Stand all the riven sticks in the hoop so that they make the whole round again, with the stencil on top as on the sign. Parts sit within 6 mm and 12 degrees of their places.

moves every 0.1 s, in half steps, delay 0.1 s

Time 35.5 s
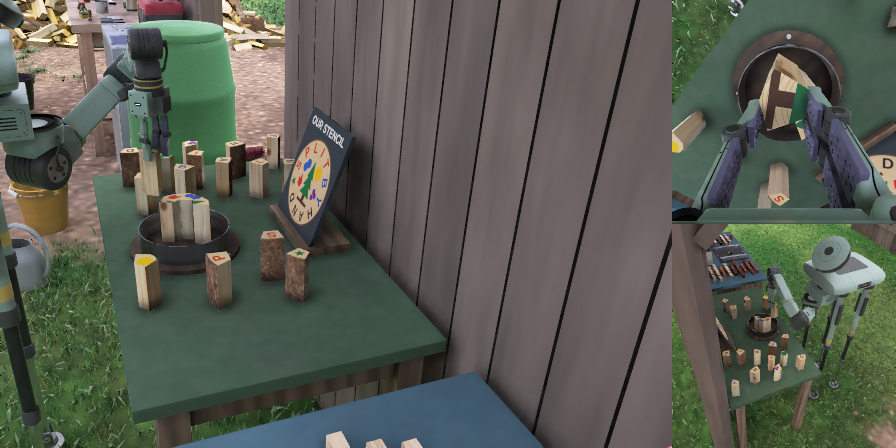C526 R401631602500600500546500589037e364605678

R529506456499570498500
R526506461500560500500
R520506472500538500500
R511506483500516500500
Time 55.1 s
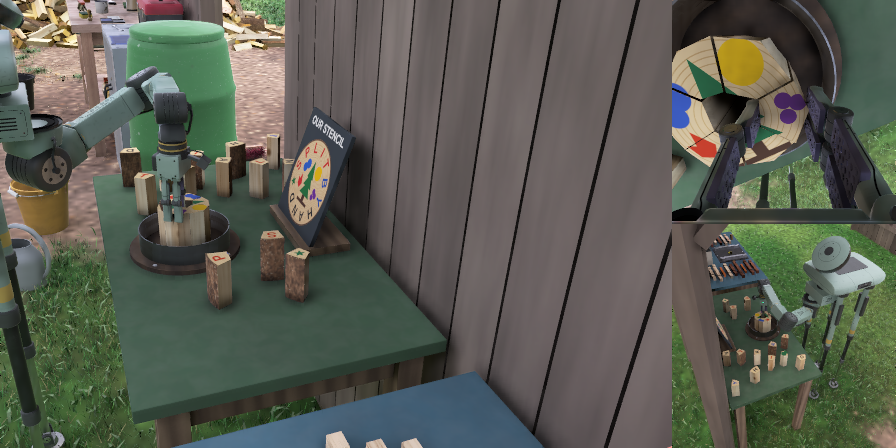C526 R414663589500600498488498401040e380613672

hold
hold
hold
hold
R498488501
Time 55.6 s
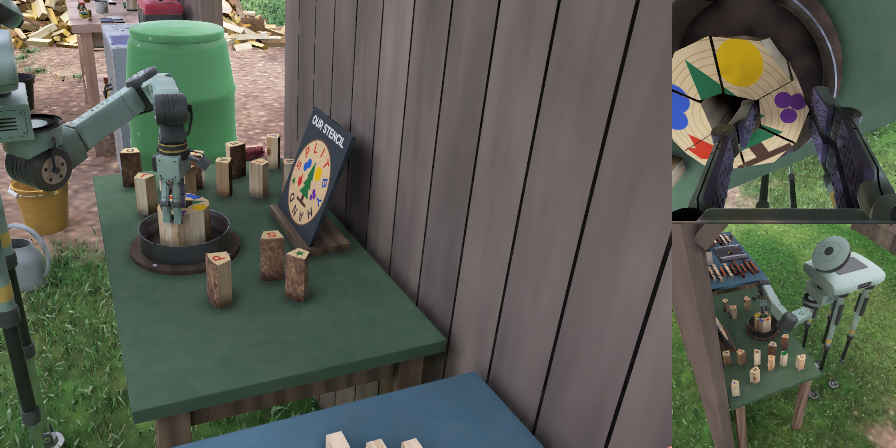C526 R414663589500600498488498401049e380613673

R500474500502500499500
R506460492504498499500
R513454478502496499521
R531464451502488499500
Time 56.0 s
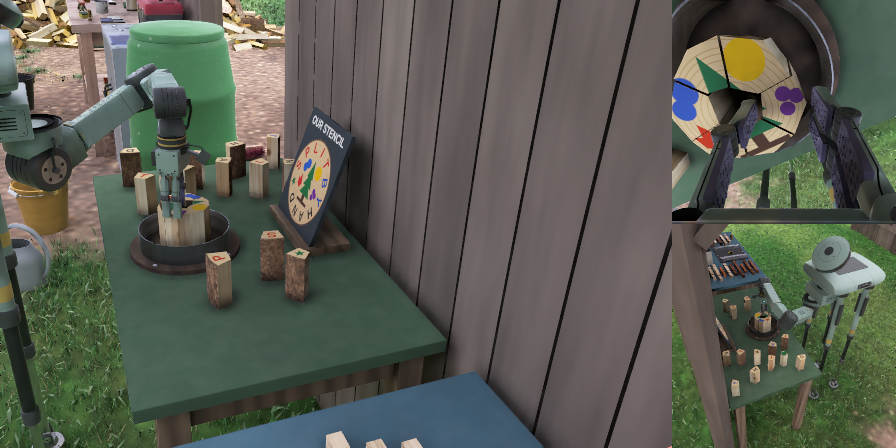C526 R415658588500600499489499401049e380610671

R550482425500482500500e570484428
R560494411500478500500e586506419
R561500408500478500500e575502414
R561500408500478500500e560490411
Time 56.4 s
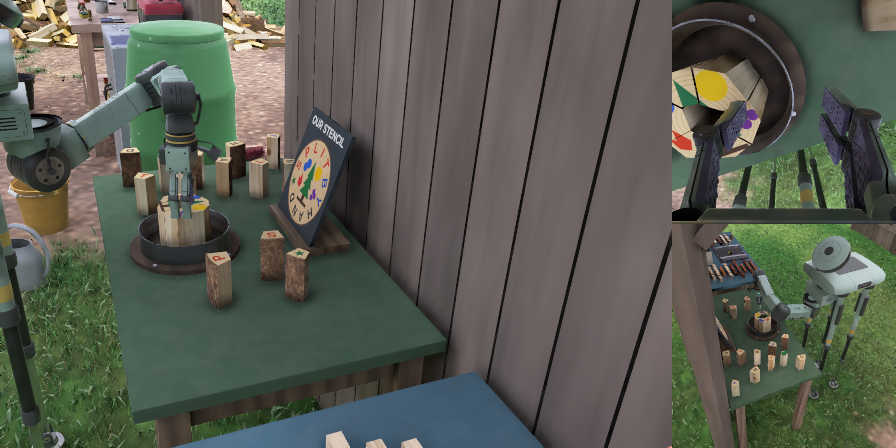C526 R424653574500600500501500400071e393606657

R561500408499478498500e558506412
R561506408499478498500e560524411
R561514408499478498500e552522407
R552520420499480498500
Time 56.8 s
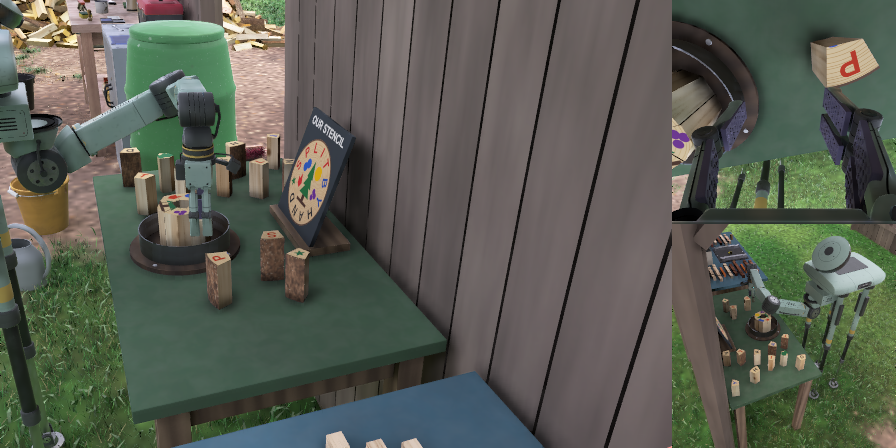C526 R437653554499600500517500401070e406607637

R541522437499484498500
R528520460499490498500
R515514482
R506506494
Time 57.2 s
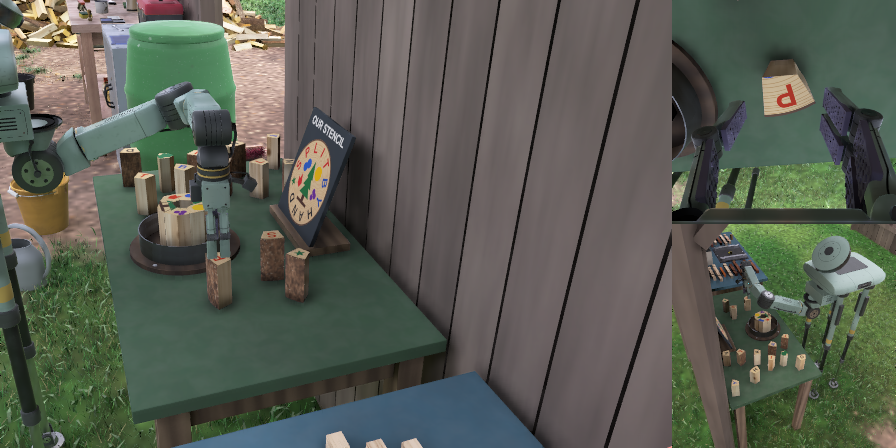C526 R446657540499600501529501404070e412609622

hold
hold
hold
R501512502
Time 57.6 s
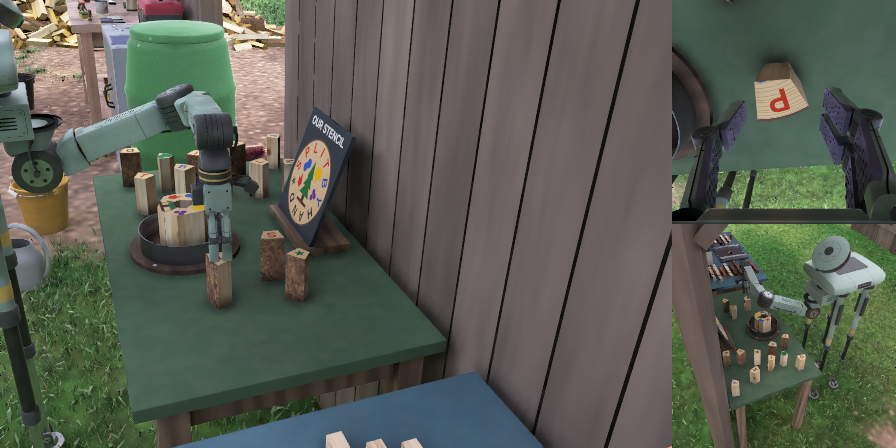C526 R447658539500600500529500404070e413610621

R501526502
R500536500
R499536498
R500526500
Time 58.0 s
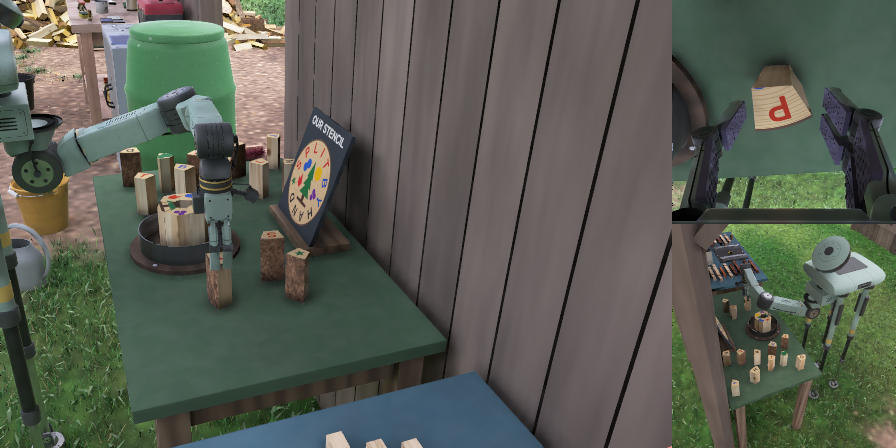C526 R447663539500600500529500404070e413612622

R501512502499500498479
R500504500
hold
hold
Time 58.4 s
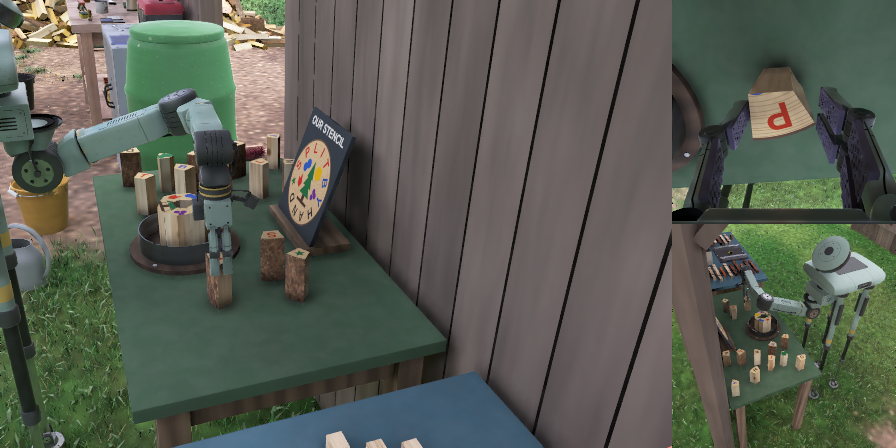C526 R447666539501600500529500404060e414613623

hold
R500488500
R498474505500504500500
R493456522500522500500
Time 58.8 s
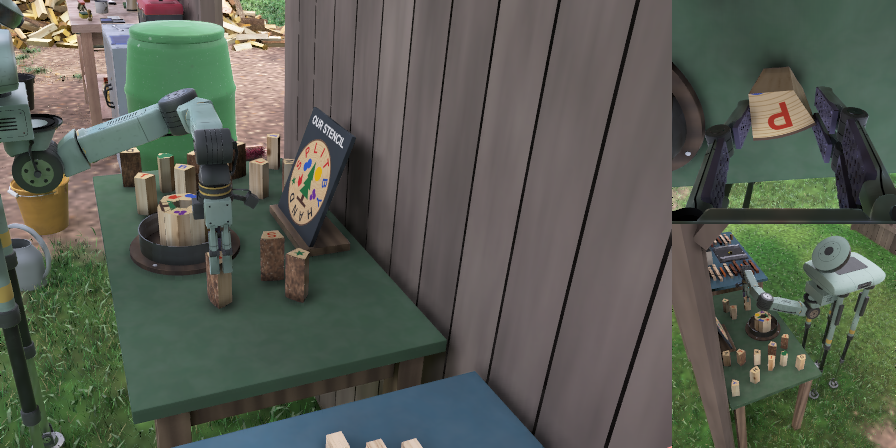C526 R447665539501600500528500404056e414613623

R488446543501542502500
R482440564501560502500
R477442574500572500500
R476444576500578500500
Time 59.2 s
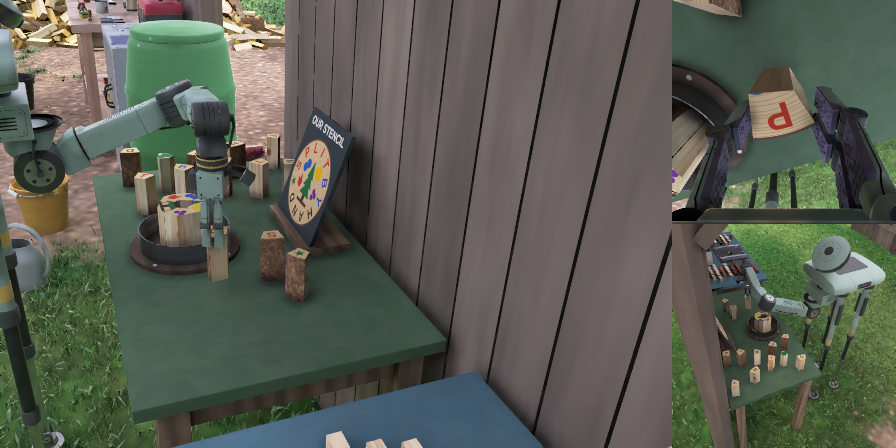C526 R444653550500600500494500400056e410610630

R475442579501580502500e478510559
R475444579501578502500e477512555
R476450581503578501500e463490558
R475452585503580501500e457484558
